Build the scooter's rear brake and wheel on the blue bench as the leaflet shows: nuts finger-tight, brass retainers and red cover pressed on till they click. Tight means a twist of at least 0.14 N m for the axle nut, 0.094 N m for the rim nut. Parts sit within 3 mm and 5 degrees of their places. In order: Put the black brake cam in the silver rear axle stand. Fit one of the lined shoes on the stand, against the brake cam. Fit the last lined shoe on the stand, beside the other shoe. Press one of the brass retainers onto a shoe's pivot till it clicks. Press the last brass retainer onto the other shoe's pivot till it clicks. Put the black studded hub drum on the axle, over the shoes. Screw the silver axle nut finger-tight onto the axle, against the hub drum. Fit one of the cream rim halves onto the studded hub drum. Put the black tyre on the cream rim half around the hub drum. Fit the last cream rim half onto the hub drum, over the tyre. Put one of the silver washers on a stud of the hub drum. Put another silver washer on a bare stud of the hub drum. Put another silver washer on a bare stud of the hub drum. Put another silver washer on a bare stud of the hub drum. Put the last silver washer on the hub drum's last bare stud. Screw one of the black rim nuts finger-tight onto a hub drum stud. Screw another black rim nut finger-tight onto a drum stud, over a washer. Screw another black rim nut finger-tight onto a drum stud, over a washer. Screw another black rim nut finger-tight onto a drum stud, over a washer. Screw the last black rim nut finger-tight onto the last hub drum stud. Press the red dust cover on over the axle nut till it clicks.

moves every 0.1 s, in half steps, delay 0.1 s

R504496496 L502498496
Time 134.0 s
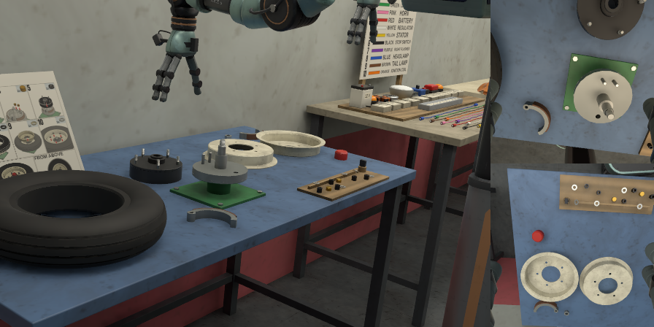C516 R590529722500600500446500416126t500425646i512574647m488574647e664446704 L467565639500600500554500584126t500575645i512426647m488426647e525506584

hold
R503498494500498502500
R499500490498496504500
R495502485494494503500
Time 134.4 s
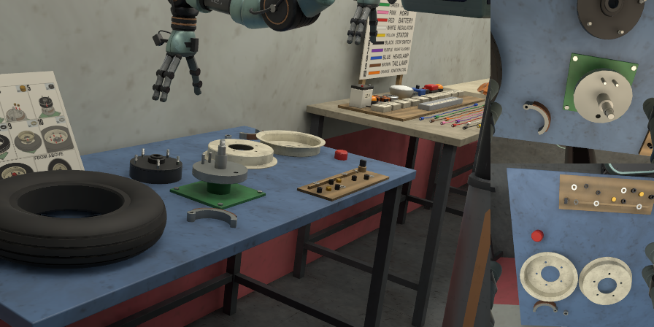C516 R589529722499600499447499415126t500425646i512574647m488574647e665448704 L467565639500600500554500584126t500575645i512426647m488426647e525506584

R494504481491494505500
R492504479491490507500
R488504475489488511500
R487504473487486513500
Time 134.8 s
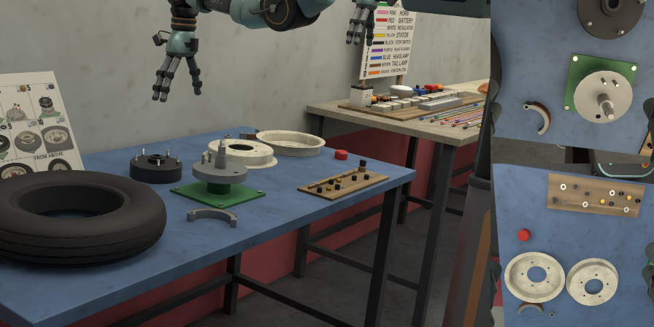C516 R587530718494600492453490412126t500425646i512574647m488574647e664448705 L467565639500600500554500584126t500575645i512426647m488426647e525506584

R483506468484486517500
R479506466484484519500
R476504462484482523500 L500498496
R474500461484480525500
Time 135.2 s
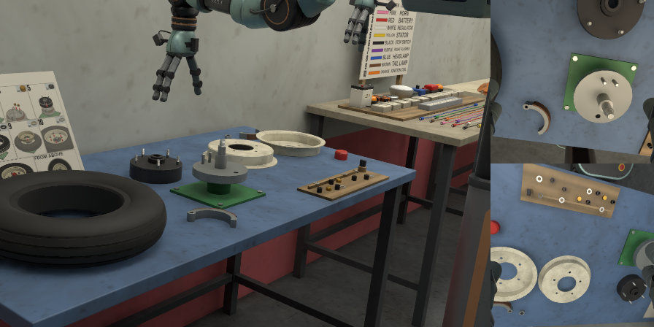C516 R582532712484597480466475409126t500425646i512574647m488574647e666452705 L468565639500600500554500584126t500575645i512426647m488426647e525506584

R470498459481480528500
R468496461483482531500e498506500
R465494463485482533500e502512500
R463490464486482537500e504522498
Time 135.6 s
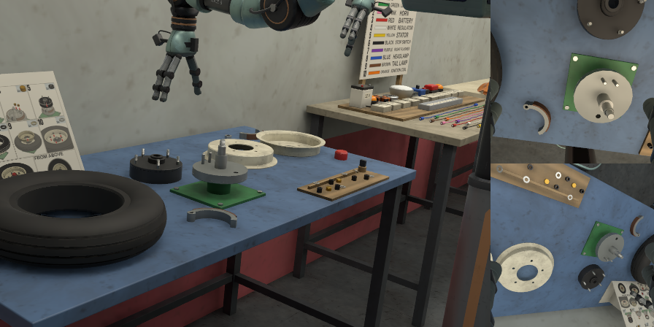C516 R574531704468588465486459410126t500425646i512574647m488574647e666456705 L467565639500600500554500584126t500575645i512426647m488426647e525506584

R461486466486484541500e508530497
R460482472488488543500e508532497
R460480476492490543500e509534495
R460478480494492546500e513536493
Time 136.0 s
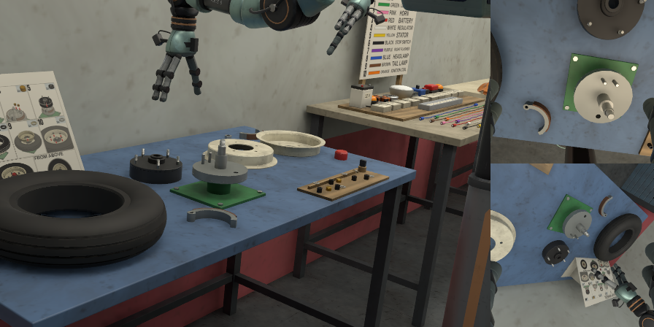C516 R564528698448572454508451413126t500425646i512574647m488574647e668462704 L467565639500600500554500584126t500575645i512426647m488426647e525506584

R459474486495496548500e511538493
R459472492495502550500e513542489
R460470500497508550500
R463472509497514550500
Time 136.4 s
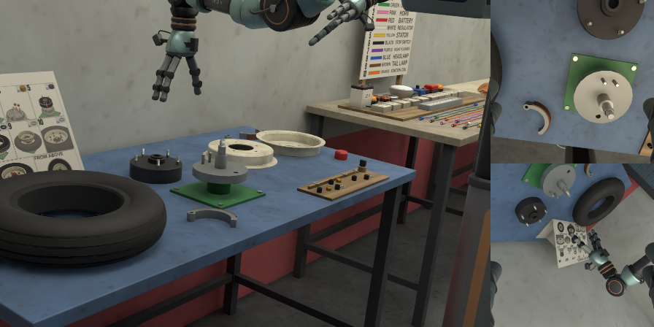C516 R554523697426548452525454415126t500425646i512574647m488574647e670470702 L467565639500600500554500584126t500575645i512426647m488426647e525506584

R468474517497522548500
R471480527496530544500
R476486536496536540500
R486496545495540534500
